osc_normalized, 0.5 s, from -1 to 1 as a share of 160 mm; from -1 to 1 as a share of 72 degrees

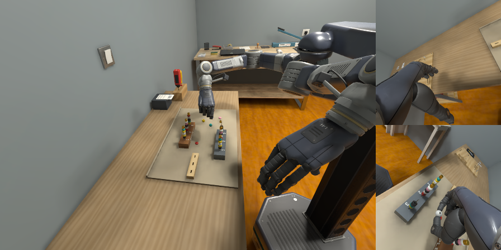R 476 -299 930, 0 0 -100, 15 99 0, 5, tips 18 32 107, 18 59 108, 6 44 70, -10 41 62, -21 39 56. L 442 229 1087, 0 0 -100, -100 0 0, 96, tips 15 12 123, 21 -106 124, 4 -106 125, -13 -107 122, -28 -104 102. Base. Camera 669 457 1402, -9 -83 -55, -98 15 -8

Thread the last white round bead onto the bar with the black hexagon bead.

[-0.291, 0.138, -0.085, -0.004, -0.001, 0.095, 0.95, 0.000, 0.000, 0.000, 0.000, 0.000, 0.000, 0.000, 0.000, 0.000, 0.000, 0.000, 0.000, 0.000, 0.000, 0.000, 0.000, 0.000, 0.000, 0.000, 0.000, 0.000, -1.00, 0.000, 0.000, 0.000, 0.000, 0.000, 0.000, 0.000, 0.000, 0.000, 0.000, 0.000, 0.000, 0.000, 0.000, 0.000, 0.000, 0.000, 0.000]
